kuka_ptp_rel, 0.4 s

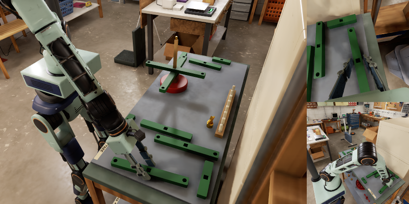R joints 55 44 27 114 5 5 -50, 532 -223 38, 47 5 -88, 11 -99 0, 42. Torso joints 438. Base. Camera 745 -622 707, -32 70 -64, 91 41 -1

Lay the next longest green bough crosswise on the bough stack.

PTP_REL {A1 -0.01, A2 0.16, A3 -0.01, A4 -0.09, A5 -0.04, A6 -0.03, A7 -0.04}
GRIP(20.6)
